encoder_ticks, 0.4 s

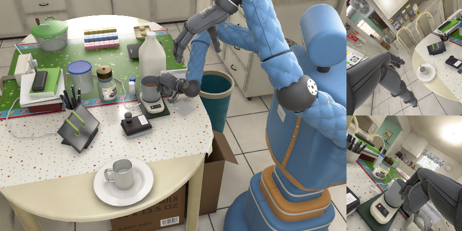R joints 111 45 -126 112 37 -110 133, 563 -401 143, 24 -47 -85, 37 -77 53, 0, tips 23 43 81, 23 47 124, 6 44 75, -13 40 67. L joints 133 -1 -57 56 68 -115 52, 524 3 569, 0 0 -100, -100 0 0, 96, tips 17 13 122, 29 -106 123, 6 -107 125, -18 -107 121. Torso joints 278. Camera 766 751 1025, -17 -73 -66, -98 22 0
3314,2562,618,3326,2468,799,3565,0,23,43,81,23,47,124,6,44,75,-13,40,67,3565,2033,1401,2689,2818,735,2637,96,17,13,122,29,-106,123,6,-107,125,-18,-107,121,278

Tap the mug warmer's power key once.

3379,2539,641,3359,2537,751,3545,0,24,43,80,23,46,124,6,44,75,-13,40,67,3561,2034,1401,2693,2817,736,2639,96,17,13,122,29,-106,123,6,-107,125,-18,-107,121,280
